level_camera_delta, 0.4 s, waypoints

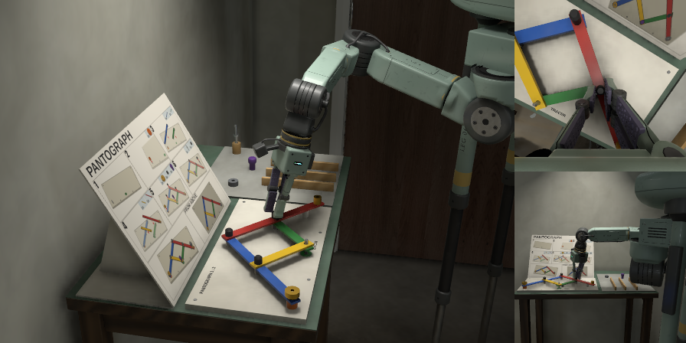R 41 649 1213, -23 97 -8, -29 1 96, 14. Base. Camera 706, 0 42 91, 100 0 0

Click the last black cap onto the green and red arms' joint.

R499509500500500500486
